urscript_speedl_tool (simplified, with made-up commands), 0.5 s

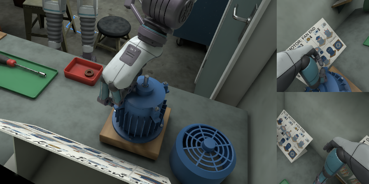R -384 257 434, 0 100 0, -4 0 -100, 119, tips 21 -14 152, 30 130 154, 6 130 155. L 9 442 379, 5 100 7, 62 -8 78, 2, tips 25 -42 133, 27 -75 136, 9 -55 79. Base. Camera 621, 9 73 67, 99 -12 0

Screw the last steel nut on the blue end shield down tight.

right: speedl(in_tool([0.000, 0.000, 0.000, 0.00, 0.00, 0.00]), a=5)
right: rq_move(0)
right: set_thumb([0.000, 0.000, 0.000])
right: set_index([0.000, 0.000, 0.000])
right: set_middle([0.000, 0.000, 0.000])
left: speedl(in_tool([-0.001, 0.003, -0.005, 0.02, 0.04, -0.55]), a=5)
left: rq_move(242)
left: set_thumb([-0.002, 0.001, 0.000])
left: set_index([0.000, 0.000, 0.000])
left: set_middle([0.000, 0.000, 0.000])
set_base([0.000, 0.000, 0.000])
